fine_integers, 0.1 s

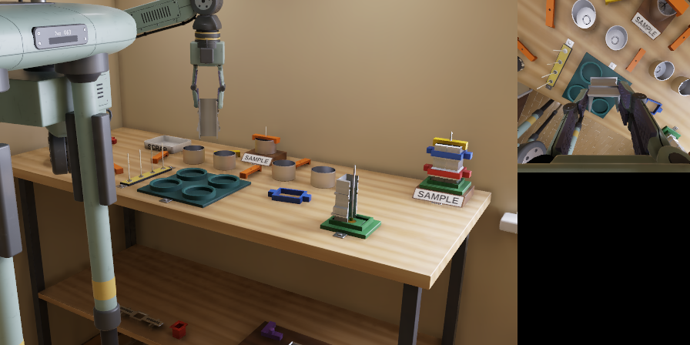R 576 -138 213, 0 0 -100, 40 -92 0, 47. Base. Camera -727 -808 483, 88 36 -30, 38 -93 1
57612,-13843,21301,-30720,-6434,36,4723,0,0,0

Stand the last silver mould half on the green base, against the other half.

55295,-20036,22021,-31394,-1193,61,3766,-21,4,0
